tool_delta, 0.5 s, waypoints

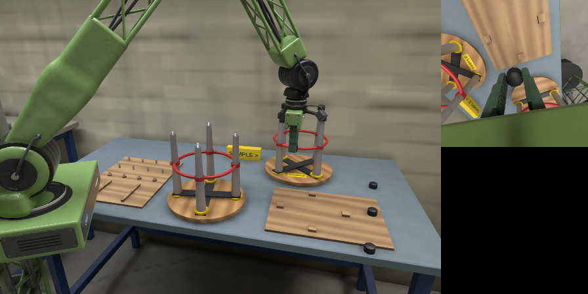R 225 378 903, 1 100 0, -33 1 -94, 29. Base. Camera 584, -1 37 93, 100 2 0

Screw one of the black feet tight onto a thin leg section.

R377516445499499470472
